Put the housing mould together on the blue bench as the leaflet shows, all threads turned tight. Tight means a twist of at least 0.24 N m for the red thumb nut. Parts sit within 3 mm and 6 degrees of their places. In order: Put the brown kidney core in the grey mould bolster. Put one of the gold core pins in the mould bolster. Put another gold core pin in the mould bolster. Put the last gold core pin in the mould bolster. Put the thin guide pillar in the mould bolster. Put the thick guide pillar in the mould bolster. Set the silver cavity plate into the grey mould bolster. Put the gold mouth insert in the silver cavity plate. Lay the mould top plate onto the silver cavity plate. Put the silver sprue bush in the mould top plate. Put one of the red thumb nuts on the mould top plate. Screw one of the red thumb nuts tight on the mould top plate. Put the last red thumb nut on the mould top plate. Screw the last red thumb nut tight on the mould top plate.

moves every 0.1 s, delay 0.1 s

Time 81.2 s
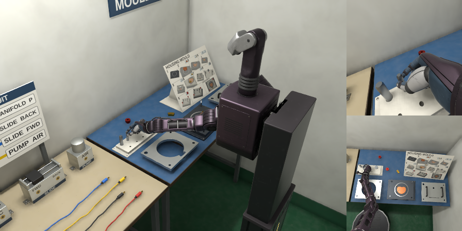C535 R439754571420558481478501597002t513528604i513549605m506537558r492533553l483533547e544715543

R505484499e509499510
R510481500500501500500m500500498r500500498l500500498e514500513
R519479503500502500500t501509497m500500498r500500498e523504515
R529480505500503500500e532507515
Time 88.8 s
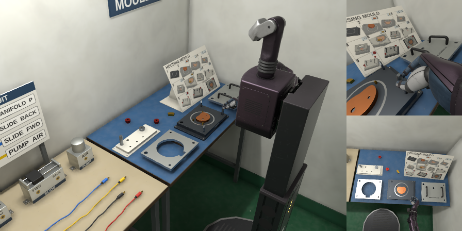C535 R572749625418557510512499599002t513528605i513549605m506537553r492536547l482535542e660700568

R499502500
R499504500
R499507499
R499508499
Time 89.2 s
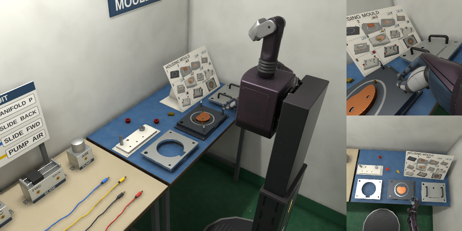C535 R572751625418557510512499599002t513529604i513550606m506537553r492536547l482535542e659702567

R499508499
R499506499
hold
R499501500
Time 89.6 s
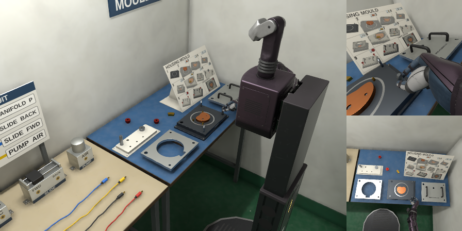C535 R572753624418557510512499599002t513529604i513550606m506537553r492536547l482535542e658704566

hold
hold
Rt500506498i501493497
Rt500502499i500498499
Rt500499500i500501500
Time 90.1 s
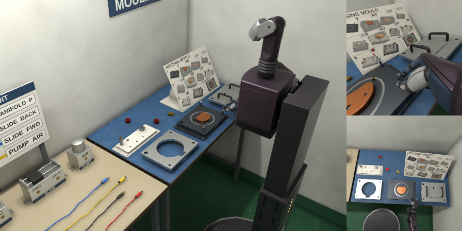C535 R572753624418557510512499599002t513528604i513549605m506537553r492536547l482535542e658704566

Rt500497500i500503500
Rt500495500i499505500
Rt500487500i500513500m500500502r500500501l500499503
Rt500491500i500510500m500499506r500498505
Rt500495500m500500505r500499504l500498505
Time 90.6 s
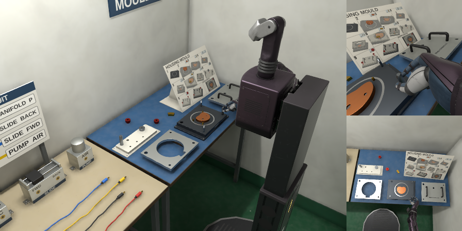C535 R572754625418557510512499599016t513519604i513559606m506537554r492536548l482534544e658704566

Ri500501500m500500505l500499502
Rm500500504r500500502l500500501
Rl501500501
R501498499r500500502
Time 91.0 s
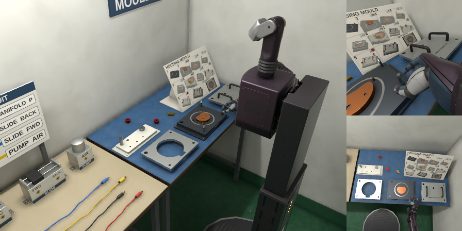C535 R572754625418557510512499599019t513517604i513562606m506537561r492534552l482533547e658704566

R504495499r500500502
R506490499l500500501
R506484498r500500502l500500501
R501477497500499500500l500500502
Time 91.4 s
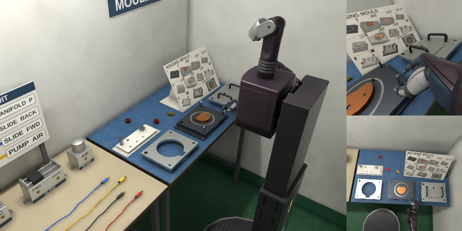C535 R574751624418557510512499599019t513517604i513562606m506537562r492534554l482533548e661700566

R492472496500498500500
R479474494500497500500
R466479492500496500500e489493528
R454489490500495500500
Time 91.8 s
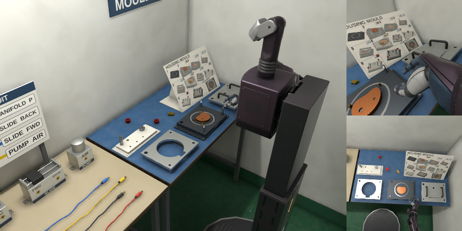C535 R570741622418557508509499600019t513517604i513562606m506537562r492534555l482533550e661695574

R449499490500495499500
R450505490500496500500
R456506490500496500500
R467505492
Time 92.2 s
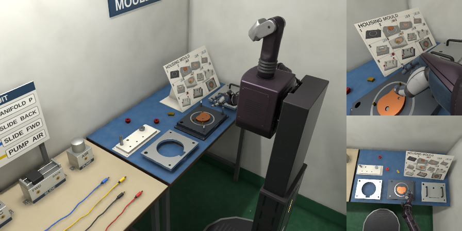C535 R550740618418557503503499600019t513517604i513562606m506537562r492534556l482533550e648704581

R478503494500497500500e483508507
R489502497e492501505
Re497499503
R499500499
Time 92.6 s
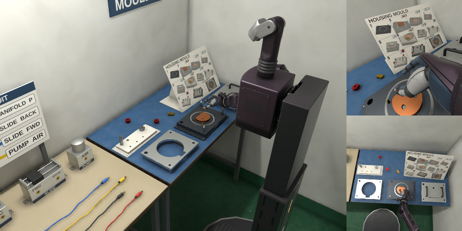C535 R542741617418557500500499600019t513517604i513562606m506537562r492534556l482533550e643706582

hold
B500500501
B502497507
B505492520
B509486535
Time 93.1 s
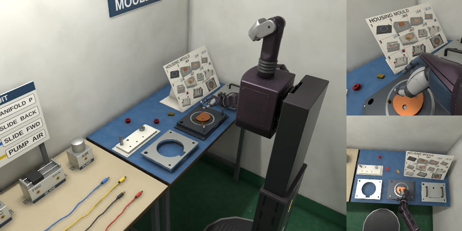C535 R541741616418557499498499600019t513517604i513562606m506537562r492534556l482533550e642706585

B512481549
B516477561
B518473570
B520471575
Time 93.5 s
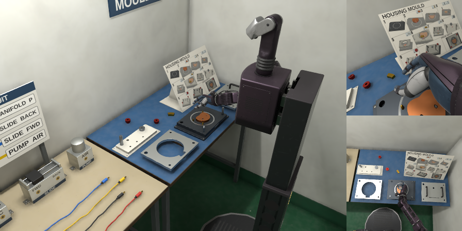C535 R524741617419557487484499599019t513517604i513562606m506537562r492534556l482533550e627706603

B521470578
B521471577
R499500499500500499500 B519473572
B517475566
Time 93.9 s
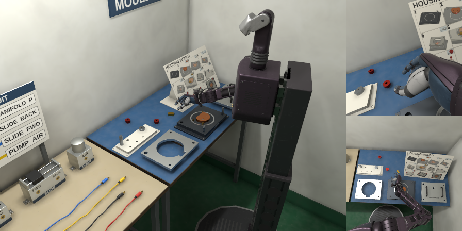C535 R499741614424557469462499593019t513517604i513562606m506537562r492534556l482533550e603706622

B514479556
B511484543
B507489529
B503494514
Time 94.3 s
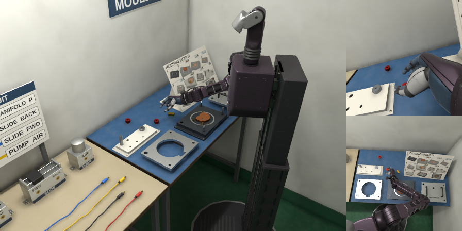C535 R483742609429557458449500586019t513517604i513562606m506537562r492534556l482533550e587706631

R501499498
hold
hold
hold
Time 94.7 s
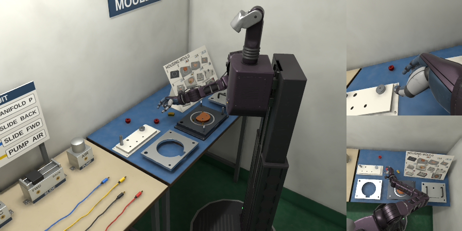C535 R482741608430557457448499585019t513517604i513562606m506537562r492534556l482533550e586706632

hold
R494500495
R488500488500499500500
R478500479500498500500
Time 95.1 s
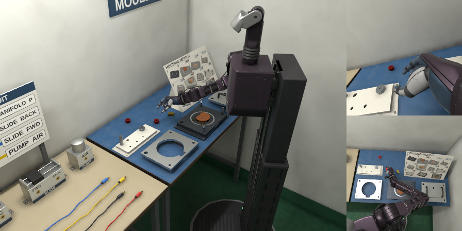C535 R481741607430557457448500585019t513517604i513562606m506537562r492534556l482533550e584708631

R469499472500496500500
R461498465500495500500
R458498461500494500500e456515481
R457498459500494500500e454512478
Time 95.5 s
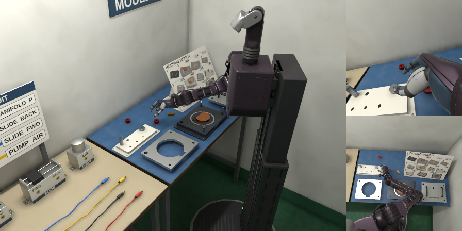C535 R467741595432557453443500582019t513517604i513562606m506537562r492534556l482533550e569715623

R457498460500494500500e454510476
R457501460500495500500e455508472
R458506461500495500500
R463511465500495499500
